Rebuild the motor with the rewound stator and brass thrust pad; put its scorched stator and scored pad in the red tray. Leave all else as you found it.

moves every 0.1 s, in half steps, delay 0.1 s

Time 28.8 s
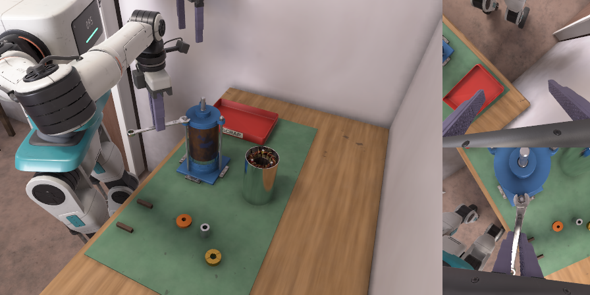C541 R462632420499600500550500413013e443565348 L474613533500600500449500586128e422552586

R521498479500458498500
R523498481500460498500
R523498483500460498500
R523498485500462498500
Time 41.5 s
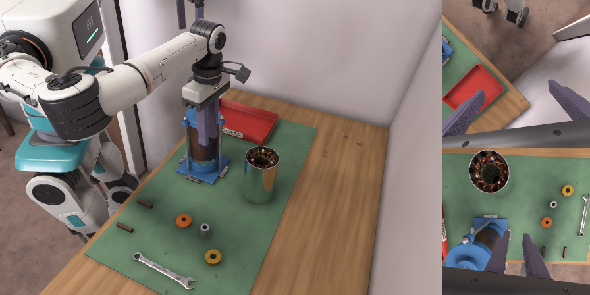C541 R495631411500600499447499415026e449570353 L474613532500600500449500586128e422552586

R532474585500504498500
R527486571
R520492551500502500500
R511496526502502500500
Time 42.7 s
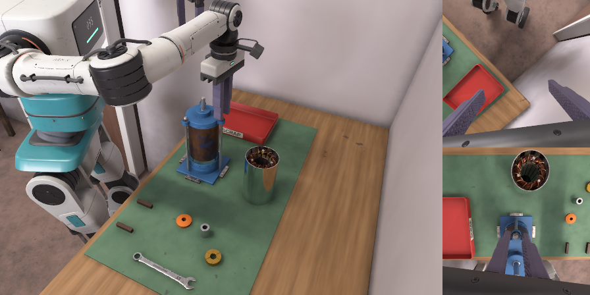C541 R503630432500600500445500417023e460568371 L474613532500600500449500586128e422552586

R500506500
hold
R500498500500498500477
hold
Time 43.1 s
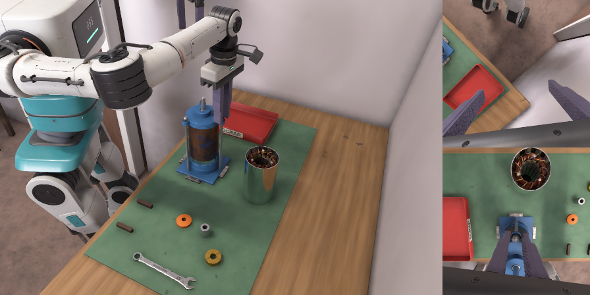C541 R503633432500600500445500417023e460569371 L474613532500600500449500586128e422552586

hold
hold
hold
hold
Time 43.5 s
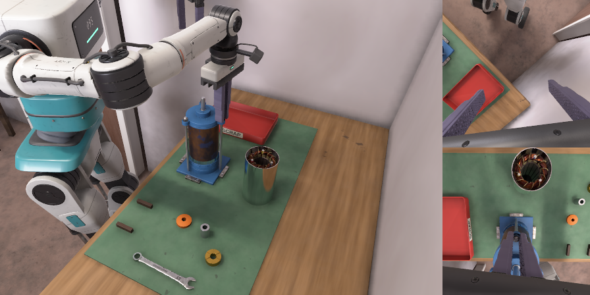C541 R503632432500600500445500416012e460569371 L474613532500600500449500586128e422552586

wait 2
R500500500500454500500
R500500500500408500500
R500500500500392500500
R500500500500390500500e500504498
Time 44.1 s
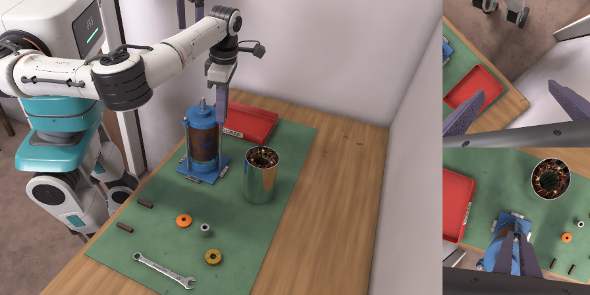C541 R503632432500600500487500401012e460570371 L474613532500600500449500586128e422552586

R500500500500390500500
R500500500500390500500
R500500498500390500500
R500500498500390500500
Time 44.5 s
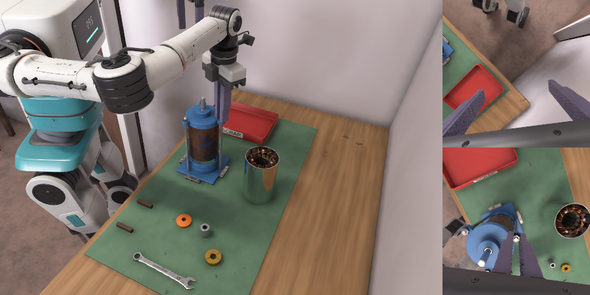C541 R503632432500600500565500424012e461571371 L474613532500600500449500586128e422552586

R500500498500390500500
R500500498500390500500
R500500498500392500500e500498500
R500500498500392500500
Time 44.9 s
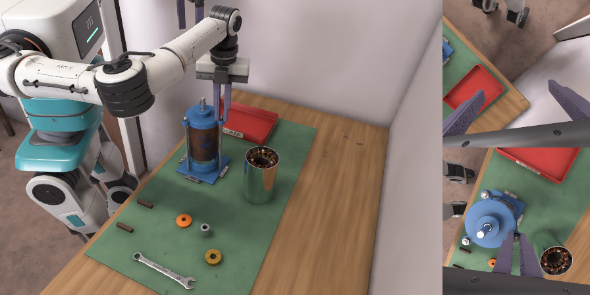C541 R503632432500600500600500498012e461573371 L474613533500600500449500586128e422552586

R500500498500390500500
R500500498500390500500
R500500498500390500500
R500500498500390500500
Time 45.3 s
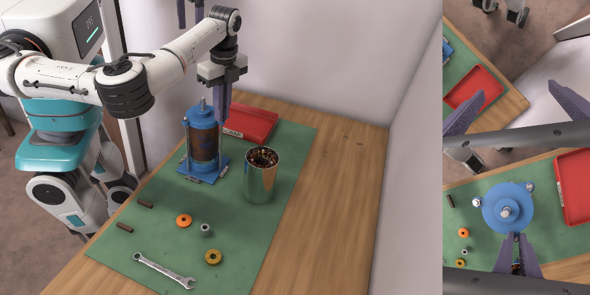C541 R503632432500600500569500572012e461574370 L474613533500600500449500586128e422552586

R500500498498390500500
R500500498498390500500
R500500500500390500500
R500500500500398500510
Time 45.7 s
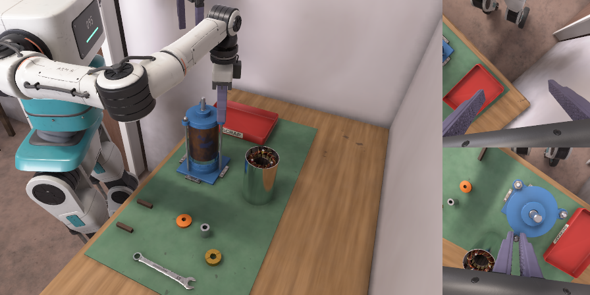C541 R503632432500600500492500600012e461575371 L474613533500600500449500586128e422552586

R500500500498436500500
hold
hold
R500500500500500500500
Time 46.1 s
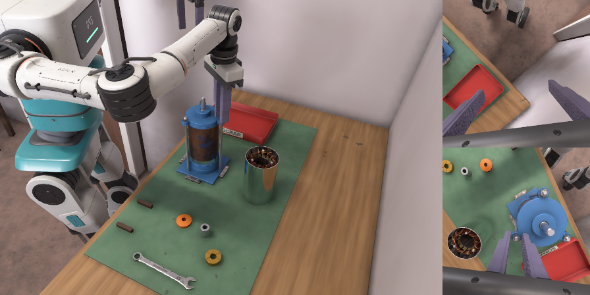C541 R503632432500600500455500589022e461576371 L474613532500600500449500586128e422552586

hold
R500500500500508500500
R500500500500546500500e498492498
R500500500500584500500
R500500500500602500500
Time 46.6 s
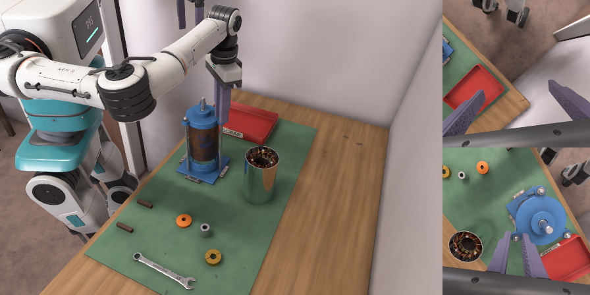C541 R503632432500600500469500595022e461575371 L474613532500600500449500586128e422552586

R500500500500606500500
R500500500500606498500
R500500500500604498500
R500500500502606500500
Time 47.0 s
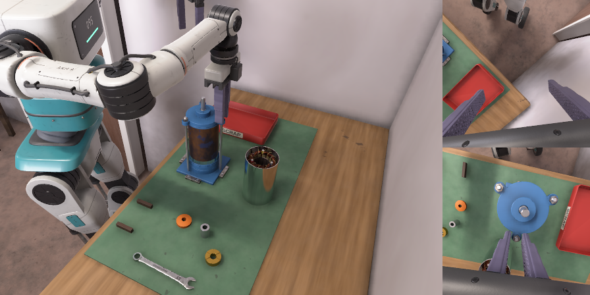C541 R503632432500600499545500589022e461574371 L474613532500600500449500586128e422552586

R500500500502606500500
R500500500500606500500e498488500
R500500500500606500500
R500500502500604500500
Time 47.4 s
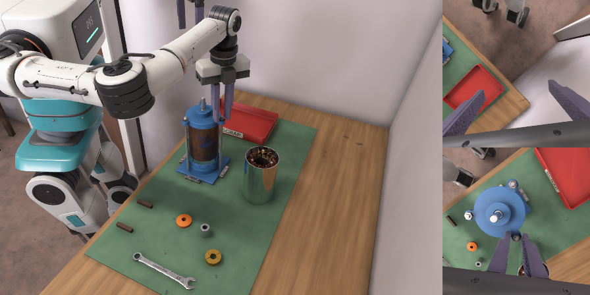C541 R503632432500600500596500529022e461573371 L474613532500600500449500586128e422552586

R500500500500604500500
R500500500500606500500
R500500500500606500500
R500500500500606498500
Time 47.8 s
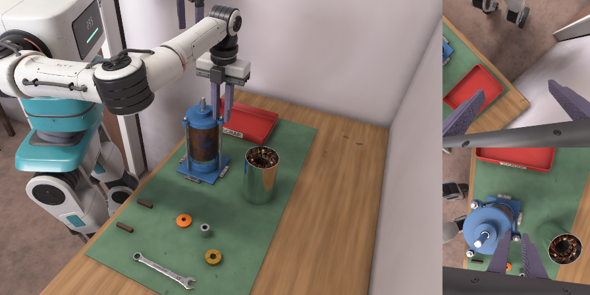C541 R503632432500600500587500451022e461572371 L474613532500600500449500586128e422552586

R500500500500606498500
R500500500500606500500
R500500500502606500500e498486500
R500500500500606500500
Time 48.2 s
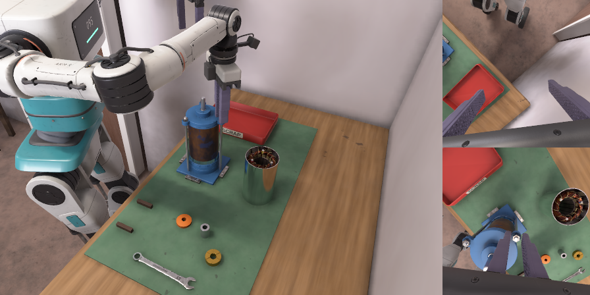C541 R503632432500600500525500403022e461571371 L474613532500600500449500586128e422552586

R500498500500604500500
R500500500500604500500
R500500500500606500500
R500500500500606500500
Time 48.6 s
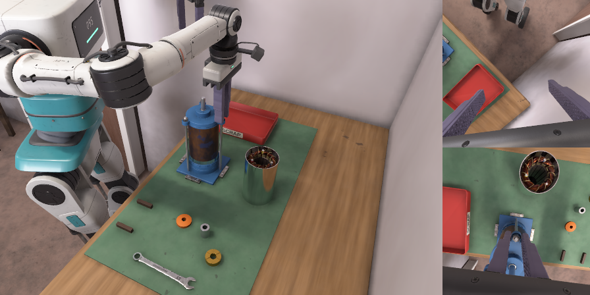C541 R503632432500600500448500415022e460569371 L474613532500600500449500586128e422552586

R500500500500606500500
R500500500500606500500
R500500500500598500500
R500500500500560500500
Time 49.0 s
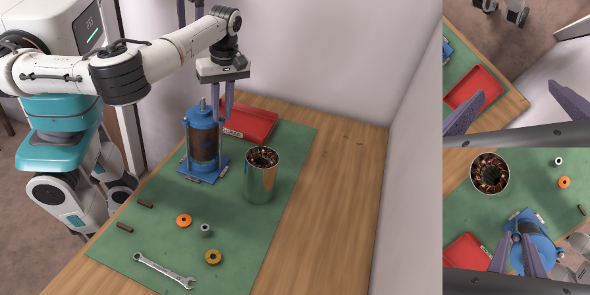C541 R503632432500600500402500479022e460567371 L474613532500600500449500586128e422552586

R500500500500520500500
hold
R500500500500500500478
hold
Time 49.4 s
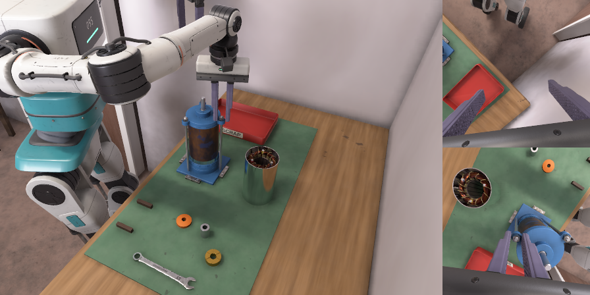C541 R503632432500600500400500506022e460567371 L474613532500600500449500586128e422552586

hold
hold
R500500500500492500500
R500500500500454500500
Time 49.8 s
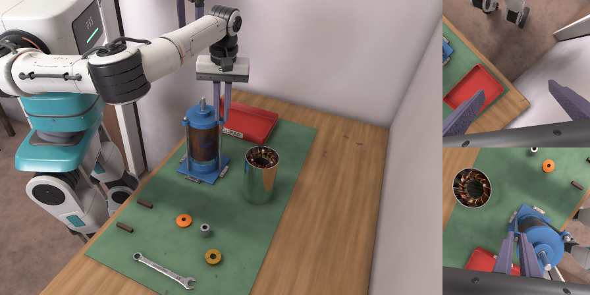C541 R503632432500600500400500505012e460567371 L474613532500600500449500586128e422552586

R500500500500412500500
R500500500500394500500e500504498
R500500500500390500500
R500500500500390500500
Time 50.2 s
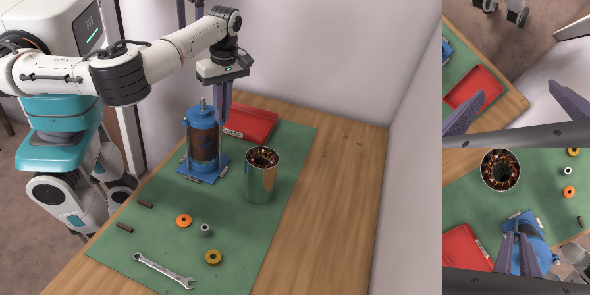C541 R503632432500600500417500444012e460568371 L474613532500600500449500586128e422552586

R500500500500390500500
R500500500500390500500
R500500500500390500500
R500500500500390500500
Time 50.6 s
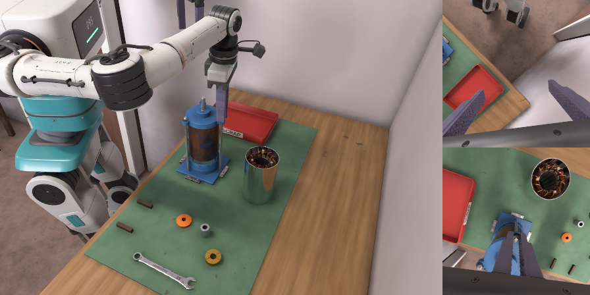C541 R503632432500600500487500401012e460570371 L474613532500600500449500586128e422552586

R500500500500390500500
R500500500500390500500e500500500
R500500498500390500500
R500500498500390500500
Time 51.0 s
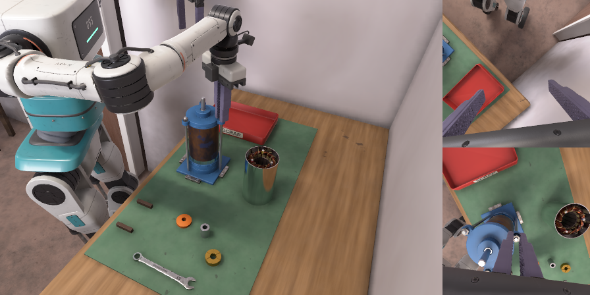C541 R503632432500600500565500424012e461571371 L474613532500600500449500586128e422552586

R500500498500390500500
R500500498500390500500
R500500498500392500500
R500500498500392500500
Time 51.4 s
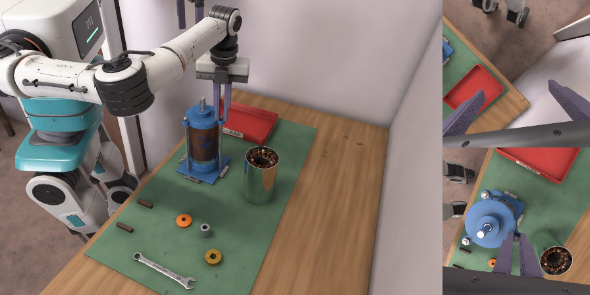C541 R503632432500600500600500498012e461573371 L474613533500600500449500586128e422552586

R500500498500390500500
R500500498500390500500
R500500498498390500500
R500500498498390500500e500496502
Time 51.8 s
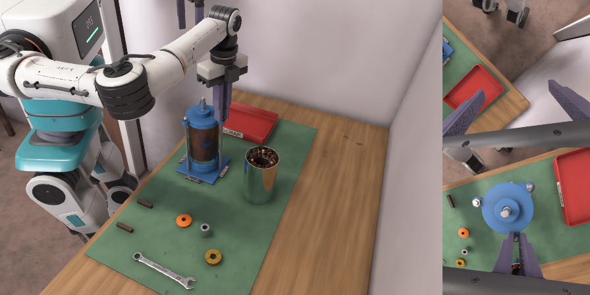C541 R503632432500600500569500572012e461574371 L474613533500600500449500586128e422552586

R500500498500390500500
R500500498500390500500
R500500498500390500500
R502500500500390500500
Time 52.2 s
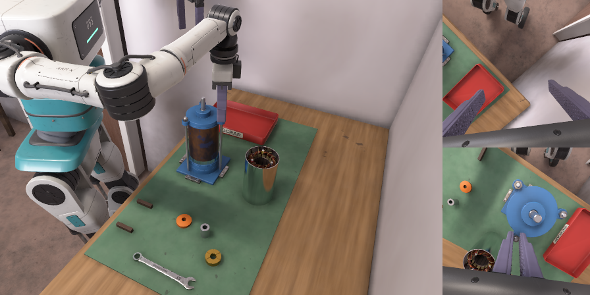C541 R503632432500600500492500600012e461575371 L474613533500600500449500586128e422552586

R502500500498398500510
R500500500500436500500
R500500500500478500500
R500500500
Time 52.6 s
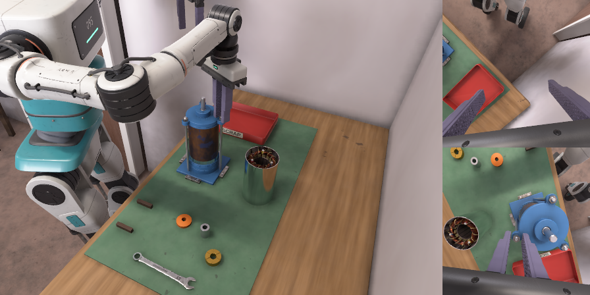C541 R503632432500600500438500578022e461576371 L474613532500600500449500586128e422552586

hold
hold
R500500500500544500500
R500500500500590500500
R500500500500606500500
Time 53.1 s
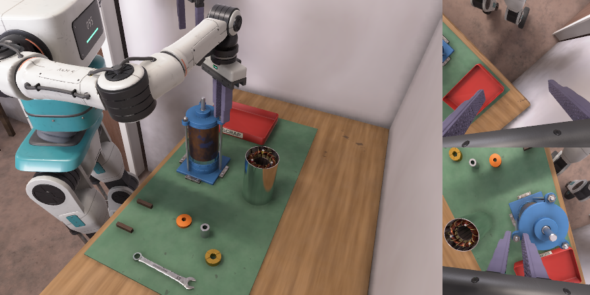C541 R503632432500600500448500586022e461576371 L474613532500600500449500586128e422552586

R500500500500606500500e498490498
R500500500500604500500
R500500500500604500500
R500500500500606500500
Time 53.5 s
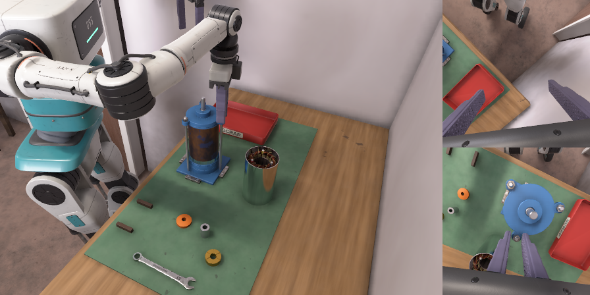C541 R503632432500600500526500597022e461574371 L474613532500600500449500586128e422552586

R500500500500606500500
R500500500500606500500
R500500500500606498500
R500500500500606498500
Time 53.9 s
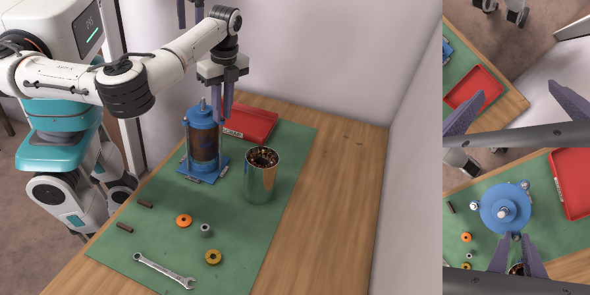C541 R503632432500600500588500548022e461574371 L474613532500600500449500586128e422552586

R500500500500606500500e496490496
R500500500502606500500
R500498502500604500500
R500500500500604500500
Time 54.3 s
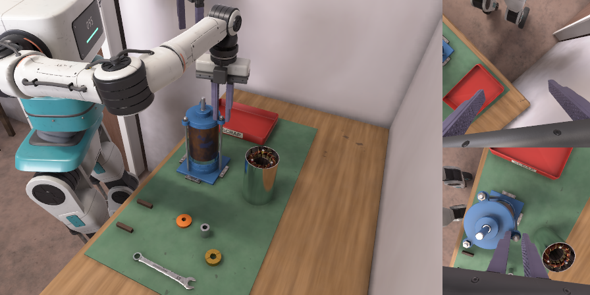C541 R503632432500600500595500470022e461572371 L474613532500600500449500586128e422552586

R500500500500606500500
R500500500500606500500
R500500500500606500500
R500500500500606500500
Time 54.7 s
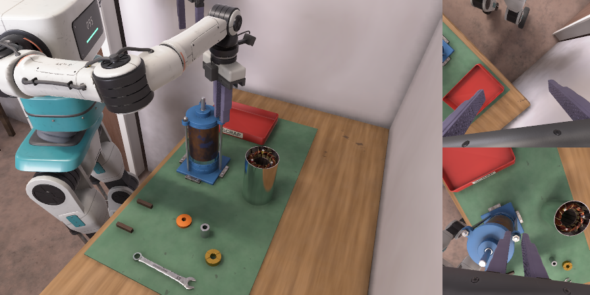C541 R503632432500600500545500411022e461571371 L474613532500600500449500586128e422552586

R500500500500606498500e496488496
R500500500500606498500
R500500500500606500500
R500500500500604500500
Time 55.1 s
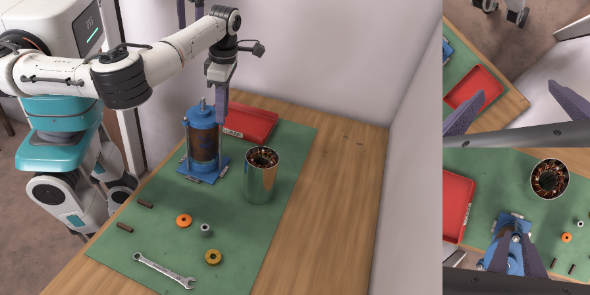C541 R503632432501600500466500406022e460569371 L474613532500600500449500586128e422552586

R500500500500604500500
R500500500500606500500
R500500500500598500500
R500500502500560500500
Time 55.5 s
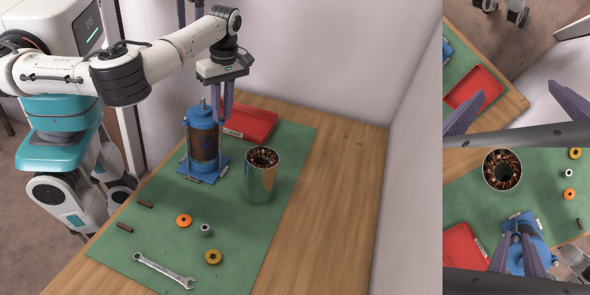C541 R503632432500600500409500459022e460568371 L474613532500600500449500586128e422552586

R500500500500522500500
hold
R500500500500500500478
hold
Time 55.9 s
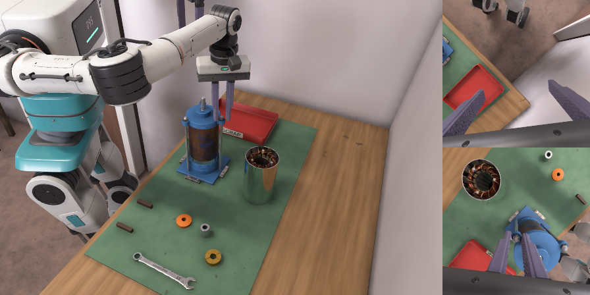C541 R503632432500600500401500485022e460568371 L474613532500600500449500586128e422552586

R500500500
hold
hold
hold
R500500500500492500500
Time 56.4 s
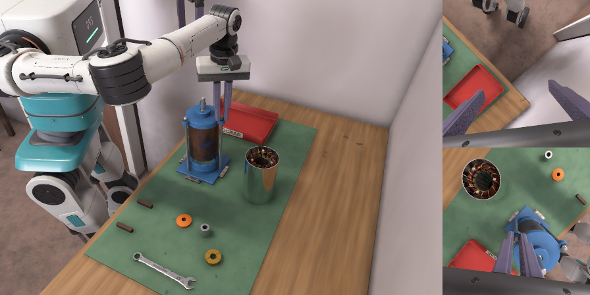C541 R503632432500600500401500485012e460568371 L474613532500600500449500586128e422552586

R500500500500454500500e498496498
R500500500500412500500
R500500500500394500500
R500500500500390500500
